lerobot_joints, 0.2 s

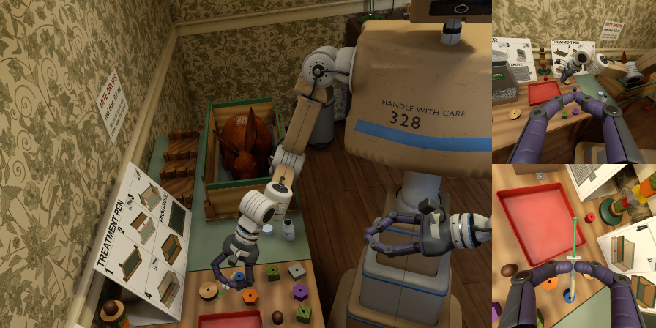R joints 13 18 -11 99 29 -86 69, 471 -414 132, 43 -29 -86, -3 -95 31, 1, tips 0 -10 130, 0 8 131. L joints 56 9 -37 87 -72 -2 154, 409 -82 369, -1 -92 -39, -98 -7 19, 0, tips 0 7 146, 0 -7 146. Torso joints 621. Base. Camera 964 -30 984, -69 -39 -61, -40 91 -12
{"right_j1.pos": 13.4, "right_j2.pos": 17.7, "right_j3.pos": -11.1, "right_j4.pos": 98.8, "right_j5.pos": 29.1, "right_j6.pos": -85.5, "right_j7.pos": 69.4, "right_grip.pos": 1, "right_thumb_x.pos": 0.0, "right_thumb_y.pos": -10.0, "right_thumb_z.pos": 129.6, "right_index_x.pos": 0.0, "right_index_y.pos": 7.5, "right_index_z.pos": 130.6, "left_j1.pos": 56.3, "left_j2.pos": 9.4, "left_j3.pos": -37.0, "left_j4.pos": 86.8, "left_j5.pos": -72.1, "left_j6.pos": -2.2, "left_j7.pos": 153.6, "left_grip.pos": 0, "left_thumb_x.pos": 0.0, "left_thumb_y.pos": 7.0, "left_thumb_z.pos": 145.6, "left_index_x.pos": 0.0, "left_index_y.pos": -6.5, "left_index_z.pos": 146.2, "t1.pos": 620.9, "forward.pos": 0.0, "left.pos": 0.0, "turn_left.pos": 0.0}

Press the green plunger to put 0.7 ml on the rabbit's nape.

{"right_j1.pos": 14.2, "right_j2.pos": 17.0, "right_j3.pos": -18.9, "right_j4.pos": 99.2, "right_j5.pos": 33.9, "right_j6.pos": -74.0, "right_j7.pos": 75.7, "right_grip.pos": 0, "right_thumb_x.pos": 0.0, "right_thumb_y.pos": -4.1, "right_thumb_z.pos": 125.8, "right_index_x.pos": 0.0, "right_index_y.pos": -1.6, "right_index_z.pos": 125.3, "left_j1.pos": 57.8, "left_j2.pos": 9.3, "left_j3.pos": -36.7, "left_j4.pos": 86.4, "left_j5.pos": -73.0, "left_j6.pos": -2.5, "left_j7.pos": 155.6, "left_grip.pos": 0, "left_thumb_x.pos": 0.0, "left_thumb_y.pos": 4.4, "left_thumb_z.pos": 144.6, "left_index_x.pos": 0.0, "left_index_y.pos": -3.3, "left_index_z.pos": 144.8, "t1.pos": 620.9, "forward.pos": 0.0, "left.pos": 0.0, "turn_left.pos": 0.0}
